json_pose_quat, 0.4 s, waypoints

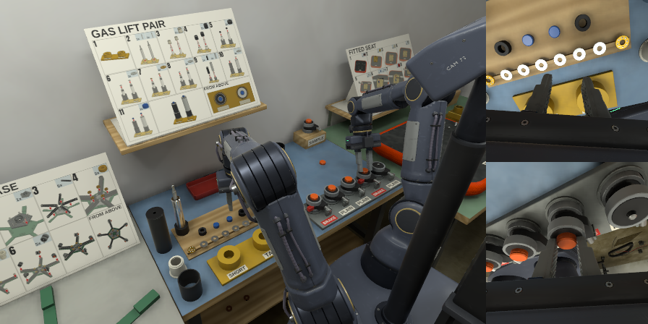R 307 -360 838, -41 24 -88, -50 -87 0, 25. L 430 126 873, 0 0 -100, -48 -88 0, 38. Base. Camera -136 539 1507, 65 -51 -56, -63 -77 -4
{"right": {"position": [0.307, -0.360, 0.838], "rotation": [0.066, -0.936, 0.250, 0.238], "gripper": 0.025}, "left": {"position": [0.430, 0.126, 0.873], "rotation": [0.001, -0.969, 0.246, 0.000], "gripper": 0.038}, "base": [0.000, 0.000, 0.000]}

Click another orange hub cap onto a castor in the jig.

{"right": {"position": [0.307, -0.360, 0.834], "rotation": [0.062, -0.936, 0.247, 0.242], "gripper": 0.038}, "left": {"position": [0.430, 0.127, 0.873]}}
